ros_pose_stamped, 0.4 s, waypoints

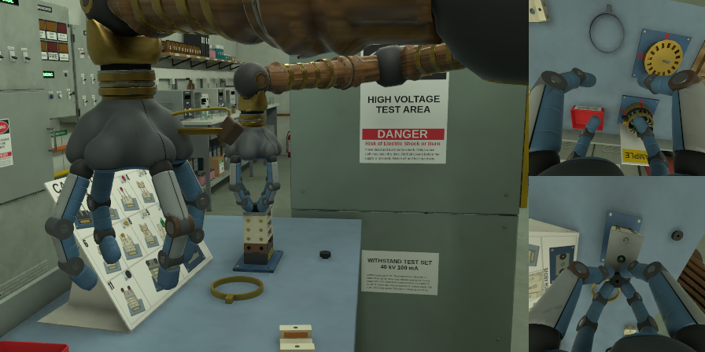R 714 -114 994, 0 0 -100, -95 32 0, 21, tips 0 -19 178, 20 -1 178, 1 21 178, -20 0 178. L 539 541 1079, 0 0 -100, -93 37 0, 99, tips 0 59 179, 60 0 179, 0 -59 179, -59 0 179. Camera 154 1022 1274, 42 -89 -17, -91 -42 -2
right_pose: {position: {x: 0.7138, y: -0.1139, z: 0.9941}, orientation: {x: 0.582, y: -0.813, z: 0.000, w: 0.003}}
right_gripper: {position: 0.0208}
right_thumb: {thumb_x: 0.0000, thumb_y: -0.0194, thumb_z: 0.1777}
right_index: {index_x: 0.0205, index_y: -0.0008, index_z: 0.1781}
right_middle: {middle_x: 0.0010, middle_y: 0.0210, middle_z: 0.1775}
right_ring: {ring_x: -0.0199, ring_y: 0.0005, ring_z: 0.1777}
left_pose: {position: {x: 0.5390, y: 0.5411, z: 1.0792}, orientation: {x: 0.559, y: -0.829, z: 0.000, w: 0.001}}
left_gripper: {position: 0.0990}
left_thumb: {thumb_x: 0.0000, thumb_y: 0.0592, thumb_z: 0.1790}
left_index: {index_x: 0.0597, index_y: 0.0000, index_z: 0.1789}
left_middle: {middle_x: 0.0000, middle_y: -0.0594, middle_z: 0.1790}
left_ring: {ring_x: -0.0592, ring_y: 0.0000, ring_z: 0.1789}

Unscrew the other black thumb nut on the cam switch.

right_pose: {position: {x: 0.7135, y: -0.1129, z: 0.9944}, orientation: {x: 0.844, y: -0.536, z: 0.000, w: 0.001}}
right_gripper: {position: 0.0061}
right_thumb: {thumb_x: 0.0000, thumb_y: -0.0072, thumb_z: 0.1716}
right_index: {index_x: 0.0019, index_y: 0.0000, index_z: 0.1679}
right_middle: {middle_x: -0.0004, middle_y: 0.0046, middle_z: 0.1684}
right_ring: {ring_x: -0.0026, ring_y: -0.0002, ring_z: 0.1679}
left_pose: {position: {x: 0.5389, y: 0.5410, z: 1.0790}, orientation: {x: 0.559, y: -0.829, z: 0.000, w: 0.001}}
left_gripper: {position: 0.0995}
left_thumb: {thumb_x: 0.0000, thumb_y: 0.0595, thumb_z: 0.1791}
left_index: {index_x: 0.0601, index_y: 0.0000, index_z: 0.1790}
left_middle: {middle_x: 0.0000, middle_y: -0.0598, middle_z: 0.1790}
left_ring: {ring_x: -0.0595, ring_y: 0.0000, ring_z: 0.1790}
